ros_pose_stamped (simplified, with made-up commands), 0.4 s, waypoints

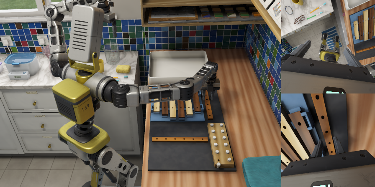R 545 -427 55, 0 0 -100, 57 -82 0, 35. L 322 111 427, 0 0 -100, 0 -100 0, 110. Base. Camera -727 -1005 1132, 61 52 -60, 62 -78 -6
right_pose: {position: {x: 0.5455, y: -0.4271, z: 0.0554}, orientation: {x: -0.955, y: -0.298, z: 0.001, w: 0.000}}
right_gripper: {position: 0.0353}
left_pose: {position: {x: 0.3224, y: 0.1114, z: 0.4270}, orientation: {x: -1.000, y: 0.000, z: 0.000, w: 0.000}}
left_gripper: {position: 0.1100}
base: {forward: 0.0000, left: 0.0000, turn_left: 0.000}

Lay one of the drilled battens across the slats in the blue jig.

right_pose: {position: {x: 0.5441, y: -0.4284, z: 0.0280}, orientation: {x: -0.955, y: -0.297, z: 0.001, w: 0.000}}
base: {forward: -0.0001, left: 0.0000, turn_left: 0.000}
